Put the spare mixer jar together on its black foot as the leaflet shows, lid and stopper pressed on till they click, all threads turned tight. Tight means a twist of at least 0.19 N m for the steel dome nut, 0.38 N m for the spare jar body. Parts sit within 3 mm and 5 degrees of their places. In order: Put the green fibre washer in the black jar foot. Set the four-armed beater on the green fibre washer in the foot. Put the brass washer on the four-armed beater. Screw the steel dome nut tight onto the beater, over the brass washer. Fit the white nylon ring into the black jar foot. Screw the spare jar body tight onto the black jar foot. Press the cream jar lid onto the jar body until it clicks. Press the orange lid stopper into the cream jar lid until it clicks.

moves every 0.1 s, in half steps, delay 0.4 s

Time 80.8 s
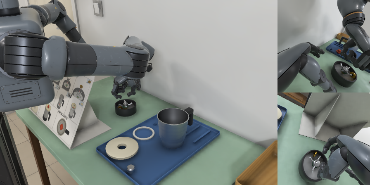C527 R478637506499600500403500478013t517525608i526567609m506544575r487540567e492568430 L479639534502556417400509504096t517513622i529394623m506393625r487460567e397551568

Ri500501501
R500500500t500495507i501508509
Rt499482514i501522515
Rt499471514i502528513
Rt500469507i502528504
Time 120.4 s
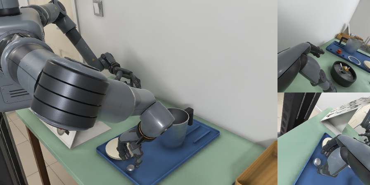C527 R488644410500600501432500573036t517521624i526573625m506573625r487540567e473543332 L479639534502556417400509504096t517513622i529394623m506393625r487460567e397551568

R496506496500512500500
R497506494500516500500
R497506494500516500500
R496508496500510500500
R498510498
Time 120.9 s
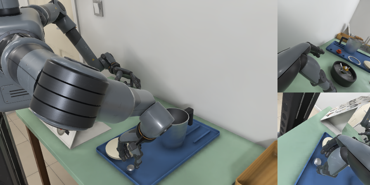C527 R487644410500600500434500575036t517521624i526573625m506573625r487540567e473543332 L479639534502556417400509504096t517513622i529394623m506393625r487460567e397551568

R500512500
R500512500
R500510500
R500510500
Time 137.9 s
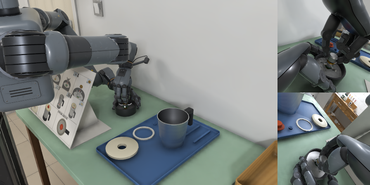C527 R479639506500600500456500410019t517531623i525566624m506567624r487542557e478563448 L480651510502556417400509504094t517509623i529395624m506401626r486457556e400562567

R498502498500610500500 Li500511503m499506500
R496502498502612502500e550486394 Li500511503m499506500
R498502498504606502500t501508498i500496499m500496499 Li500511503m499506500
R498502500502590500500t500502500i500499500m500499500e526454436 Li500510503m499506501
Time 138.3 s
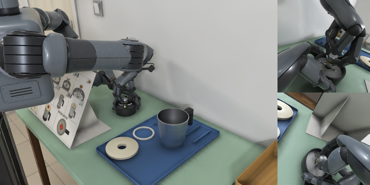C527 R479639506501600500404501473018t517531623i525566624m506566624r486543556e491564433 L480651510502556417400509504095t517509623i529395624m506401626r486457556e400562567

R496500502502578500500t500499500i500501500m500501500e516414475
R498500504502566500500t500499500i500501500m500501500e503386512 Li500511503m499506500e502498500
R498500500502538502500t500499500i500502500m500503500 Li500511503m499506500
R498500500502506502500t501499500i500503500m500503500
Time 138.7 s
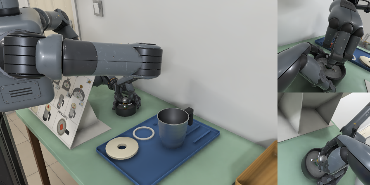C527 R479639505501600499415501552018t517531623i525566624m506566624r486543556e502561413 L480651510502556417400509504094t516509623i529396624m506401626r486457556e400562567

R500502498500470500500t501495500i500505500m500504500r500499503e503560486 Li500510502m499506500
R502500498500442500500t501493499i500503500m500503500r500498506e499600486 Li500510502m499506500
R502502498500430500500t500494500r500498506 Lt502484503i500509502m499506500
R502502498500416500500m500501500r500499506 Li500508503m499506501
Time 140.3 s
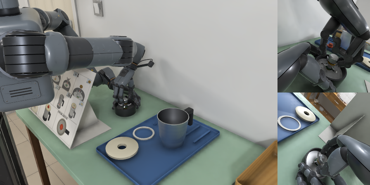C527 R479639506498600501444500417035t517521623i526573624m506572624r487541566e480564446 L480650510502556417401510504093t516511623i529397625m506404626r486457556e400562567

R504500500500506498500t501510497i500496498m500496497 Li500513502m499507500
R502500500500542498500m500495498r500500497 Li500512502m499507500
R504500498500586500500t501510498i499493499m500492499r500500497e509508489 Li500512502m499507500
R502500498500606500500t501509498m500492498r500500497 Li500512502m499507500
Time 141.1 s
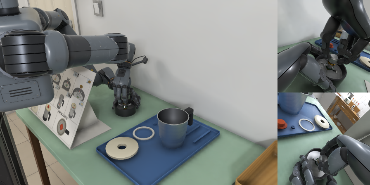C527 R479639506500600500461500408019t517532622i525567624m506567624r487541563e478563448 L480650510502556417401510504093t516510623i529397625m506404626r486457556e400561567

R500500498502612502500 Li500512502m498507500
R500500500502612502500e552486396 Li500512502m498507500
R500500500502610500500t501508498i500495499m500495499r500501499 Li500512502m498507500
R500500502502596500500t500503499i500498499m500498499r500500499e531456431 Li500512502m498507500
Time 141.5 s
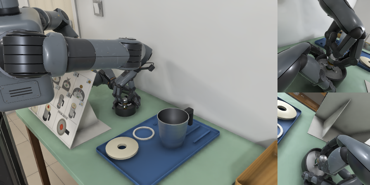C527 R479639506501600500406501467018t517531622i525567624m506566624r487541559e490564435 L480650510502556417401510504093t516510623i529397625m506404626r486457556e400561567

R498500502502578500500t499500500i500501500m500501500r500499500e520440462 Lt504478504i500512502m498507500
R498500504502570500500t500499500i500501500m500502500r500499501e508406499 Li500512502m498507500
R498500502502548502500t500499500i500502500m500503500e499414514 Li500511502m498507500
R498500500t501499500i500502500m500503500 Li500511502m498507500
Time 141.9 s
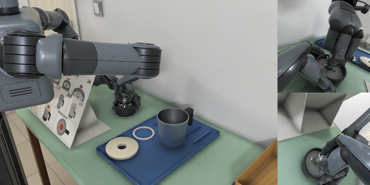C527 R479639505501600499412501548018t518531622i525567624m506566624r487542558e502561414 L480650510502556417401510504093t516510623i529397625m506404626r486457556e400561567

R498502500500484500500t501498500i500504500m500504500e503532488 Li500511502m498507500
R500502500500454500500e501582484 Li500511502m498507500
R504502498500436500500t500499499e494588499 Li500511502m498507500
R504500498500424500500 Lt502477504i501511502m498507500
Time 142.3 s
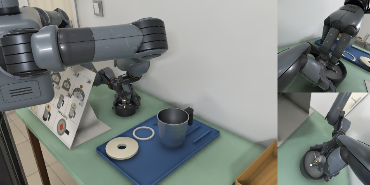C527 R479639505501600499444501583023t517528623i525568624m506567624r487541558e504544411 L480650510502556417401510504093t516511623i529398625m506404626r486457556e400561567

R502500500498406502500t500498500m500501500r500500503 Li501511502m498506500
R500498502498394502500t500497501r500499506 Li501511502m498506500
R500498502498390502500t500497501e448514604 Li501511502m498506500
R502500502498388500500r500500505 Li501511502m498507500
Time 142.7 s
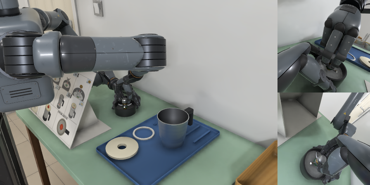C527 R478639505501600500425500566029t518525623i526572624m506571624r487541558e503557410 L480650510502556417401510504093t517511623i529398625m506404626r486457556e399562567

R500498502498388500500t500499500i500501500r500500503e430498602 Li501510502m498506500
R500498502498388500500 Li501510502m498506500
R502498502498388498500r500500501e435490572 Li501510502m498506500
R500498502498390498500t500504500i500495500m500496500 Li501510502m498507500
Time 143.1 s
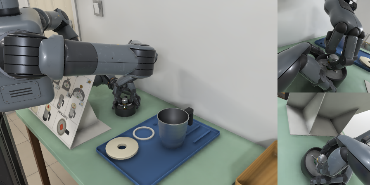C527 R479639505500600501400500507032t517523623i526572624m506572624r487540562e495564427 L480650510502556417401510504093t517511623i529398625m506404626r486457556e400561567

R500498502498390498500t500510500i499489500m500490500e467486533 Li501510502m498507500
R500498502498410498500t500501500i500499500m500499500 Li501510502m498507500
R502498502498454498500t500503499i500500499m500500499r500500499 Lt501477504i501510502m498507500
R504500502500486500500t500507498i500498498m500498498r500500497 Lt501476504i501510502m498507500
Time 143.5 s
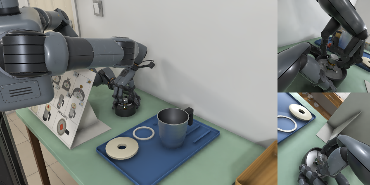C527 R479639506499600501428500430034t517522623i526573625m506572624r487540566e481564445 L480650510502556417401510504093t517511623i529398625m506404626r486457556e400562567

Rt501511497i500495499m500495498 Lt501477504i501510502m498507500
Rr500500497 Li501510502m498507500
R502500500t501508498i499493499m500492498r500500497 Li501510502m498507500
Rr500500497 Li501510502m498507500
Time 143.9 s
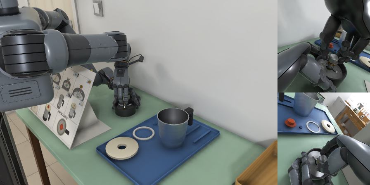C527 R478639506500600500491500400027t517526623i526570625m506570624r487540566e477562449 L480650510502556417401510504093t517510623i529397625m506404626r486457556e400561567

Rr500500497 Lt502477504i501510502m498507500
Rt501508498r500500497 Li501510502m498507500
R502500500 Li501510502m498507500
R502500498r500501498 Li501510502m498507500
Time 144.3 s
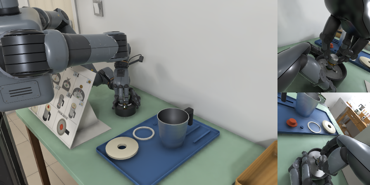C527 R479639506499600500493500400019t517533622i525568624m506569624r487540563e477562449 L480650510502556417401510504093t517510623i529398625m506404626r486457556e400561567

R500500496500522500500 Li501510502m498507500
R502500496500566500500 Li501510502m498507500
R502502496500598500500t500505499i500497499m500496499r500501499e520508480 Li501510502m498507500
R502502496500608500500t500506498 Li501509502m498507500
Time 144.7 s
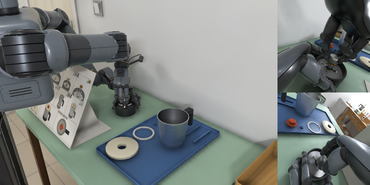C527 R479639506499600500493500400019t517532622i525567624m506568624r487540559e477562449 L480650510502556417401510504093t517510623i529398625m506404626r486457556e400561567

R500500496500610500500t501508498i500496499r500501499 Li501509502m498507500
R500502498500610500500t501510497m500495498e561506427 Li502509502m498507500
R500502498502610502500i500495499m500494498 Li502509502m498507500
R498502498502610502500t502511497i500494499m500493498e564496400 Li502509502m498507500
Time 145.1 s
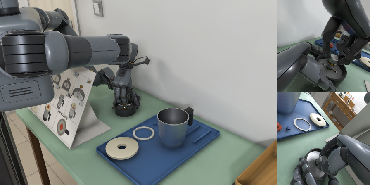C527 R479639506500600500461500408019t517531622i525566624m506567624r487541557e480563447 L480650510502556417401510504093t516510623i529398625m506404626r486457556e400562567

R498502498502610500500 Li502509502m498507500
R498502500502610500500e546480400 Li502509502m498507500
R498502500502602500500t500506498i500497499m500497499 Li502509502m498507500
R498500502502586500500t499501500i500499500m500501500e523446446 Li502509502m498507500
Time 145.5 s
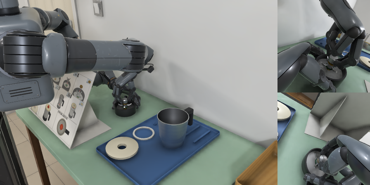C527 R479639505501600500403501477019t517532622i525567624m506567624r486543556e492565432 L480650510502556417401510504093t516510623i529397625m506404626r486457556e400561567

R498500504504574500500t499499500i500501500e514408483 Li502509502m498507500
R500500502504560502500t500499500i500502500m500502500e501392516 Lt503477504i502509502m498507500
R500500500502532502500t501499500i500502500m500503500 Li502509502m498507500
R498502500500502500500t501499500i500503500m500504500 Li502509502m498507500
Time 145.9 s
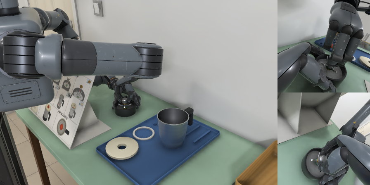C527 R478639504501600499417502555019t517531622i525567624m506567624r486543556e502560412 L480650510502556417401510504093t516510623i529397625m506404626r486457556e400561567

R498502500500468500500t501498500m500502500e506564480 Li502509502m498507500
R502500500500444500500i500501500e502602482 Li502509502m498507500
R504500498500432502500t500500499 Li502509502m498507500
R504500500498416502500t500498500m500501500r500499503 Lt502476504i502509502m498507500
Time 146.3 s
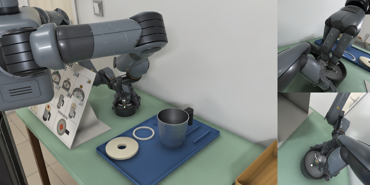C527 R478639505500600500447500585024t516528623i526569624m506569624r486543556e503542412 L480650510502556417401510504093t516510623i529397625m506404626r486457556e400561567

R500502500498398502500t500496500i500501500r500498506 Lt502477504i502509502m498507500
R500498502500390502500t500496501i500502500r500498507e457522596 Li502509502m498507500
R502498502500388500500t500497501m500501501r500499506 Lt502476504i502509502m498507500
R502498502498388500500t500498501r500500504 Li502508502m498507500
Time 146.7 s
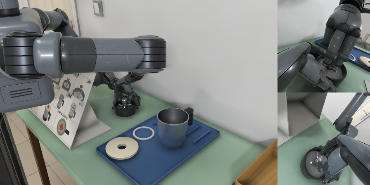C527 R479639505501600500421500561028t517526622i526571624m506571624r486543556e503557410 L480650510502556417401510504093t517510623i529398625m506404626r486457556e400561567

R500498502496390500500r500500503e429498596 Li502508502m498507500
R500498502498390500500t500499500 Li502508502m498507500
R500498502498388498500t500502500i500499500m500497500e442490563 Li502508502m498507500
R500500502498388498500t500508500i499493500m500492500 Li502508502m498507500
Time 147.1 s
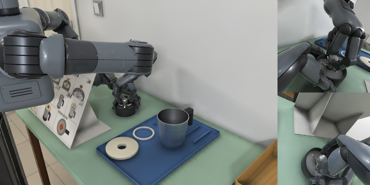C527 R479639505500600501401500486033t517522623i526572624m506572624r487540564e494564429 L480650510502556417401510504093t517510623i529397625m506404626r486457556e400562567

R500498504498394498500i499492500m500492500 Li502508502m498507500
R500498502498432500500t500504499i500498500m500498499e489486513 Li502508502m498507500
R502500500500474500500t501506498i500499499m500497498r500500497 Li502508502m498507500
Rt501511496i500496498m500495497 Li502508502m498507500
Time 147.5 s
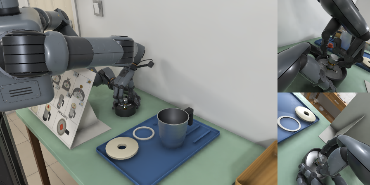C527 R479639505499600501444500417034t517521623i526572624m506572625r487540567e481563446 L480650510502556417401510504093t517510623i529397625m506404626r486457556e400562567

R502500500500504498500t500506498i500498499m500497498r500500497 Li502508502m498507500
R502500500500542498500t500506499i500496500m500495499r500500497 Li502508502m498507500
R502500498500586500500r500500497 Li502508502m498507500
R502500496500606500500r500500497e526512476 Li502508502m498508500
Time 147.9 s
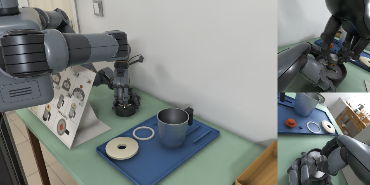C527 R478639506499600500492500400022t517529623i525568624m506567624r487540566e478561449 L480650510502556417401510504093t517510623i529397625m506404626r486457556e400561567

R502502496500610500500t502508498i500496499m500494498r500500497 Li502508502m498508500
R502502496502610502500t502510497i500495498e562504436 Li502508502m498507500
R500502498502610502500t502511497m500494497r500501498 Li502508502m498508500
R500500498500612500500t502512497i500494499m500492498r500501498 Li502508502m498508500
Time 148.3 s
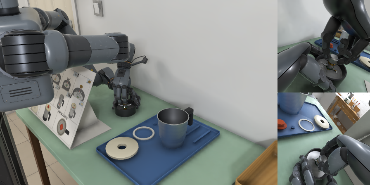C527 R478639506500600500471500404019t517531622i525567624m506567624r487540562e479563448 L480650510502556417401510504093t516510623i529397625m506404626r486457556e400561567

R500500498502612502500e562492397 Li502508502m498508500
R498502498502610502500m500493498r500501499 Li502508502m498507500
R498502498502608500500t501509498i500495499m500494498 Li502508502m498507500
R498502500502596500500t500504499i500498499m500498499e529460428 Li502508502m498508500
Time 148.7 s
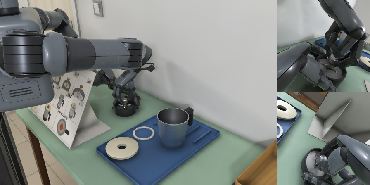C527 R479639505501600500406501467019t517531622i525566624m506566624r487541559e490564435 L480650510502556417401510504093t516510623i529397625m506404626r486457556e400561567

R498502500502580500500t500500499i500501500m500501500r500499501e518442459 Li502508502m498508500
R498500502502570500500t500499500i500502500m500502500e506404499 Li502508502m498508500e500500500
R498500502504546502500t500499500i500502500m500502500e499410516 Li502508502m498508500
Rt500499500i500502500m500503500 Lt503477504i502508502m498507500
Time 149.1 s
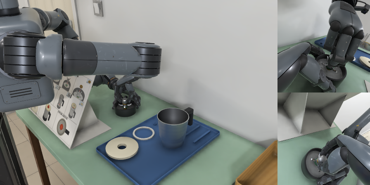C527 R479639505501600499412501548018t518531623i525566624m506565624r487542557e502560414 L480650510502556417401510504093t516510623i529397625m506404626r486457556e400561567

R500502500500484500500t501496500i500504500m500505500r500500501e503532490 Lt503476504i502508502m498508500
R500504498498454500500t501495500r500499504e502590482 Li502508502m498508500
R502500496498438500500t500494500m500503500r500499506 Li502508502m498508500
R504500498500424500500t499497500r500499506 Li502508502m498508500
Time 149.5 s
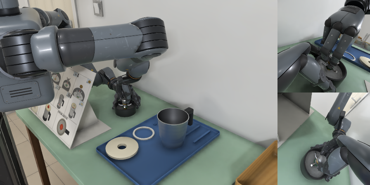C527 R478639505500600500446500584023t517528623i525568624m506567624r487541558e504544411 L480650510502556417401510504093t516510623i529397625m506404626r486457556e400561567

R502500502500406500500i500501500r500500504 Li502508502m498507500
R500500502498394502500r500500503 Li502508502m498507500
R500498502498390502500e450518604 Li502508502m498507500
R502498502498388500500 Li502508502m498508500
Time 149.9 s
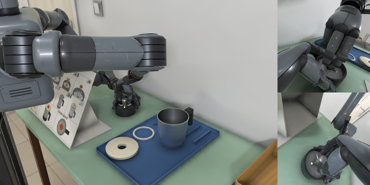C527 R478640504500600500425500567033t517522623i526572624m506572624r487540562e504556410 L480650510502556417401510504093t517510623i529397625m506404626r486457556e400561567

R502498504498388498500 Li502508502m498507500
R500498502498388500500e431494590 Li502508502m498507500
R500498502498388500500 Li502508502m498507500
R502498504498390498500t500504500i500496500m500496500e447488553 Li502508502m498508500
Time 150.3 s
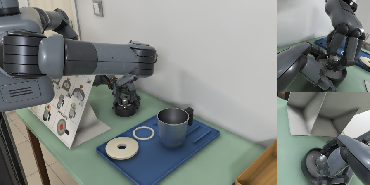C527 R479640505500600501400500497035t517521623i526573624m506572624r487540566e496564426 L480650510502556417401510504093t517510623i529397625m506404626r486457556e400561567

R502498504498390496500t500510500i499490500m500490500 Li502508502m498508500
R502498502498410498500t500505500i499494500m500495500 Li502508502m498508500
R500500500498454498500i500501500m500500499r500501499 Li502508502m498508500
R502500500500486498500t501505499i500499499m500499499r500500498 Li502508502m498508500
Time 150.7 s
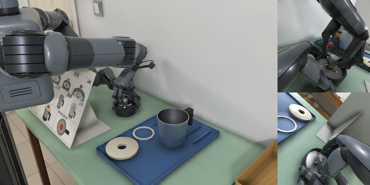C527 R479640505499600501436500423035t517521623i526573624m506572624r487540566e482564444 L480650510502556417401510504093t517510623i529397625m506404626r486457556e400562567

Rt501511497i500496498m500496498r500500497 Lt502477504i502508502m498508500
Rr500500497 Li502508502m498508500
R502500500t501511497i499493499m500492498r500500497 Li502508502m498508500
Rt501505499i500495500m500495499r500500497 Li502508502m498508500
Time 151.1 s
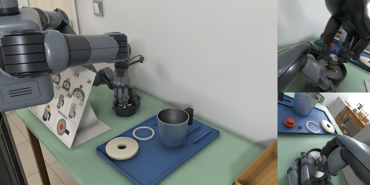C527 R478639505499600500491500400023t517528623i525568625m506567624r487540566e478562449 L480650510502556417401510504093t517510623i529397625m506404626r486457556e400562567

Rr500500497 Lt501477504i502508502m498508500
Rt501507499r500500497 Li502508502m498508500
R502500500500522500500t501510497i500494498m500494498r500501497 Li502508502m498508500
R504500500500566500500t501511497e503504494 Li502508502m498508500
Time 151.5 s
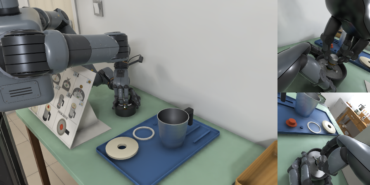C527 R478640506500600500493500400019t517531622i525567624m506567624r487540562e478562449 L480650510502556417401510504093t517510623i529397625m506404626r486457556e400561567

R502502498500598500500m500493498 Li502508502m498508500
R502502498500608500500t502512497i499493499m500492498r500501499 Li502508502m498508500
R502500498502610500500e555504445 Li502508502m498508500
R500500498502610500500r500501499 Li502508502m498508500
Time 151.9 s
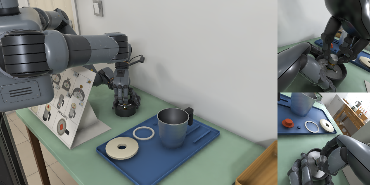C527 R478639505500600500479500402019t517531623i525566624m506566624r487541558e478562449 L480650510502556417401510504093t516510623i529397625m506404626r486457556e400561567

R500502498502610500500e569502410 Li502508502m498508500
R500502498502612502500 Li502508502m498508500
R498502498502612502500e556492397 Li502508502m498508500
R498502500502610500500 Li502508502m498508500
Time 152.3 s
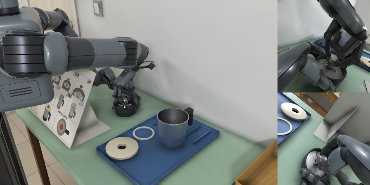C527 R479639505501600500415501448018t517531623i525566625m506566624r487542557e485564441 L480650510502556417401510504093t516510623i529397625m506404626r486457556e400561567

R500502500502604500500t501507498i500496499m500496499e534468417 Lt503477504i502508502m498508500
R498502502502588500500t500501500i500499500m500499500e523448446 Li502508502m498508500
R498502504502576500500t500499500i500501500m500501500e513402487 Li502508502m498508500
R498500502504560502500t500499500i500502500m500502500e498382522 Li502508502m498508500
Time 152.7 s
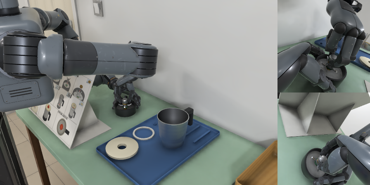C527 R479639505501600499404501529018t517531623i525566625m506565624r486542557e499563421 L480650510502556417401510504093t516510623i529397625m506404626r486457556e400561567

R498498500504530502500t500499500i500503500m500503500 Li502508502m498508500
R498500500500498500500t500499500i500503500m500504500 Li502508502m498508500
R500502498500464500500t501495500i500505500m500505500r500499503e508576477 Li502508502m498508500e500500500
R502502498500442500500t501494500m500504500r500498506e502612476 Li502508502m498508500
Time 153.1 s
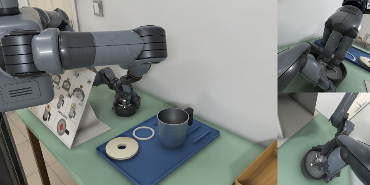C527 R478640505501600499441501581022t516528623i525567625m506566624r486542557e504550410 L480650510502556417401510504093t516510623i529397625m506404626r486457556e400561567

R504502498498432502500t501494500i500502500r500498506 Li502508502m498508500
R502500500498414502500t500498500r500499506 Li502508502m498508500
R500500502500398500500r500500504e468534579 Li502508502m498508500
R502500502500390500500r500500503 Li502508502m498508500
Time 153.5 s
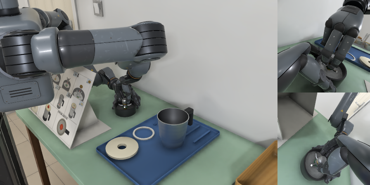C527 R478640505500600500433500574030t517524623i526572625m506571625r487542558e504548411 L480650510502556417401510504093t517510623i529397625m506404626r486457556e400562567

R502498504498388500500 Li502508502m498508500
R500498502498390500500e436502604 Li502508502m498508500
R500498502498390500500 Li502508502m498508500
R502498504498388498500 Li502508502m498508500
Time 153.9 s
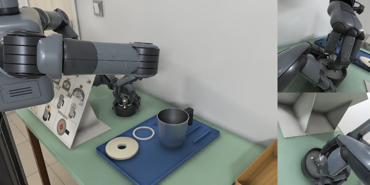C527 R479640505500600501401500516035t517521623i526573625m506572625r487540565e500562419 L480650510502556417401510504093t517510623i529397625m506404626r486457556e400562567

R502500504498388498500t500503500i500496500m500497500e440490565 Lt501477504i502508502m498508500
R502498502498390498500t500508500i499491500m500492500 Li502508502m498508500
R500498502498398498500t500503500i500497500m500498500 Li502508502m498508500
R500498502498436498500t500505499i500498499m500498499r500500499 Li502508502m498508500
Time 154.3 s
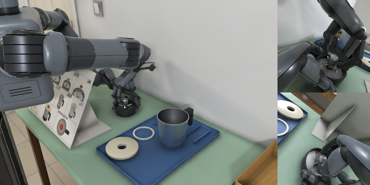C527 R479640505499600501422500437035t517521623i526573625m506572625r487540566e487564439 L480650510502556417401510504093t517510623i529397625m506404626r486457556e400561567

R502500502500476498500t501508498i500496498m500497498r500500497 Li502508502m498508500
Rt501513497i499493498m500494498 Li502508502m498508500
R502500500500508498500r500500497 Li502508502m498508500
R502500500500548498500t501510497i499492498m500493498r500500497e500502500 Lt502477504i502508502m498508500
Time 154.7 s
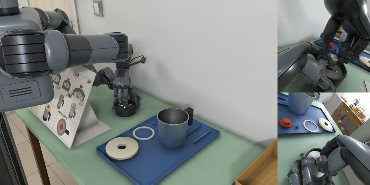C527 R478640506499600500488500401026t517526623i525568625m506568625r487540566e478562449 L480650510502556417401510504093t516510623i529397625m506404626r486457556e400562567

R502500498500588500500r500500497 Li502508502m498508500
R502500498500606500500m500493498r500500497 Li502508502m498508500
R502502498500610500500r500500497e544506454 Li502508502m498508500
R500502498502612500500t501510497 Li502508502m498508500
